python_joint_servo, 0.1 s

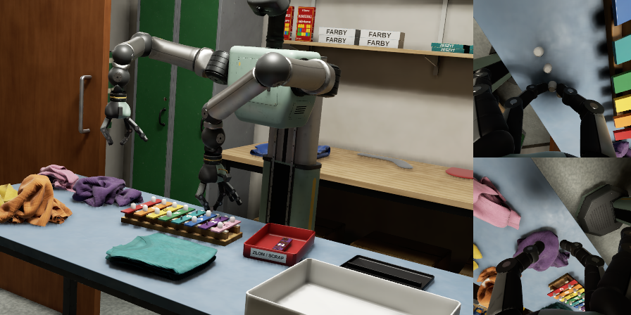R joints 119 68 -121 115 -81 8 -19, 448 -383 985, 0 0 -100, -90 43 0, 24, tips 0 -22 145, 23 102 129, 0 20 147, -23 102 129. L joints 99 14 -125 115 -57 -3 -8, 386 61 838, -5 0 -100, 96 -26 -5, 11, tips 0 15 145, 23 -95 135, 0 -14 147, -23 -95 135. Torso joints 756. Base. Camera 1764 1395 1380, -73 -66 -19, -68 73 8
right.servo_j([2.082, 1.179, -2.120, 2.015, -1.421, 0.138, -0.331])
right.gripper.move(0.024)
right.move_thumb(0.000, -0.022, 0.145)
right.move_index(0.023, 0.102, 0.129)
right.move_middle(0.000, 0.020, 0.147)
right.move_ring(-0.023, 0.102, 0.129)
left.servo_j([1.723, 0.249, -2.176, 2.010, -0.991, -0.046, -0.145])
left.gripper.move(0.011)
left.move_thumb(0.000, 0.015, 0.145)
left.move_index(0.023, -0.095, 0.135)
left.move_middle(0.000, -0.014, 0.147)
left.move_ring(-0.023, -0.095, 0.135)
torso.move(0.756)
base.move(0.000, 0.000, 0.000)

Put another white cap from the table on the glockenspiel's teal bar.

right.move_middle(0.000, 0.021, 0.147)
left.servo_j([1.789, 0.282, -2.124, 2.055, -1.037, 0.016, -0.087])
left.gripper.move(0.000)
left.move_thumb(0.000, 0.014, 0.145)
left.move_middle(0.000, -0.011, 0.145)
